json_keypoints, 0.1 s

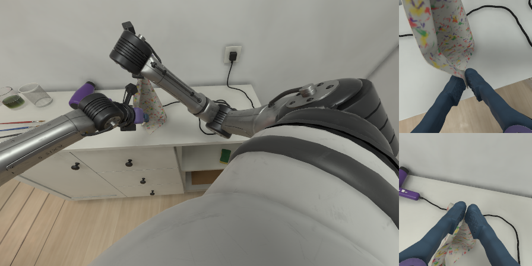R 581 -310 1070, 70 -44 -56, -63 -75 -21, 1. L 505 -214 937, 36 -55 -75, -78 -62 9, 2. Camera 90 -57 1339, 41 -47 -78, -75 -66 0
{"right": {"points": [496.9, -257.0, 1136.9, 588.1, -301.9, 1072.3, 574.8, -317.7, 1068.0]}, "left": {"points": [462.4, -148.2, 1027.4, 497.0, -221.0, 937.8, 513.8, -207.6, 936.0]}}

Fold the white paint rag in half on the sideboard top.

{"right": {"points": [494.9, -284.2, 1141.5, 585.3, -320.2, 1070.6, 572.7, -335.0, 1065.0]}, "left": {"points": [453.0, -150.7, 1061.5, 481.0, -216.9, 964.8, 496.4, -203.9, 962.5]}}
